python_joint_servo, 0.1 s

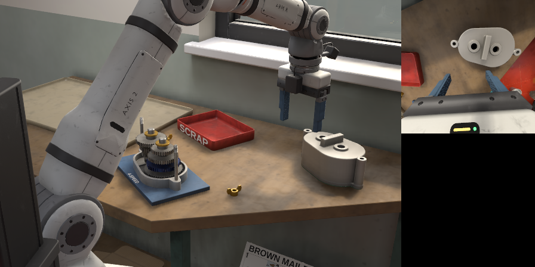R joints 37 32 79 0 68 1, 544 -367 128, 1 -1 -100, -61 -79 0, 83. Torso joints 342. Camera -571 -336 573, 90 16 -40, 18 -98 0
arm.servo_j([0.648, 0.567, 1.373, -0.003, 1.191, 0.010])
arm.gripper.move(0.083)
torso.move(0.342)

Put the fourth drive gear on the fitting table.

arm.servo_j([0.583, 0.467, 1.526, -0.008, 1.143, -0.133])
